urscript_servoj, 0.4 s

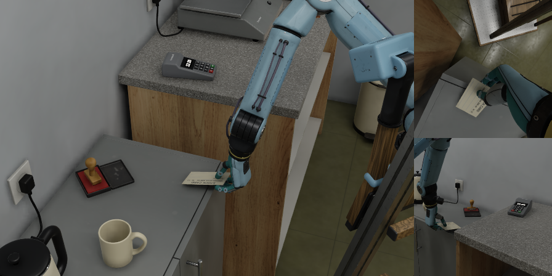R joints -31 48 45 120 -77 37 -85, 486 408 36, 60 44 -67, -54 -39 -74, 0, tips 16 40 123, 21 54 124, 4 51 125, -12 50 122, -28 51 109. Torso joints 619. Camera -557 971 1103, 71 -35 -61, -44 -90 1
servoj([-0.5422, 0.8347, 0.7817, 2.0889, -1.3372, 0.6499, -1.4858])
rq_move(255)
set_thumb([0.016, 0.040, 0.123])
set_index([0.021, 0.054, 0.124])
set_middle([0.004, 0.051, 0.125])
set_ring([-0.012, 0.050, 0.122])
set_little([-0.028, 0.051, 0.109])
set_torso([0.619])

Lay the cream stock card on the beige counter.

servoj([-0.4294, 0.7690, 0.9014, 2.0462, -1.1624, 0.7329, -1.6874])
set_thumb([0.016, 0.050, 0.119])
set_index([0.021, 0.048, 0.123])
set_middle([0.004, 0.048, 0.122])
set_ring([-0.012, 0.048, 0.121])
set_little([-0.027, 0.052, 0.109])
